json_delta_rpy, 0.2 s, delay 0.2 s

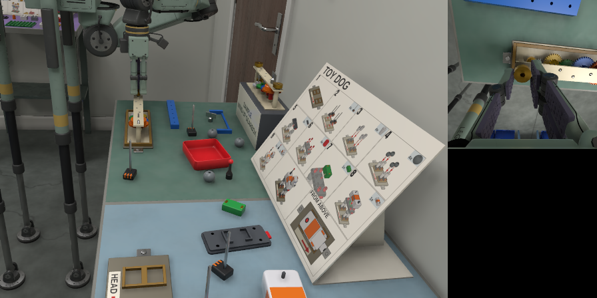R 353 -286 94, 1 -4 -100, 12 -99 4, 24. Base. Camera 366 -1424 497, 20 86 -46, 98 -17 10

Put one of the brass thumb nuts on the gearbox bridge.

{"arm": {"position": {"x": 1.1, "y": 0.0, "z": -0.2}, "rotation": {"roll": -0.1, "pitch": 0.0, "yaw": -25.2}, "grip": 0.00}}
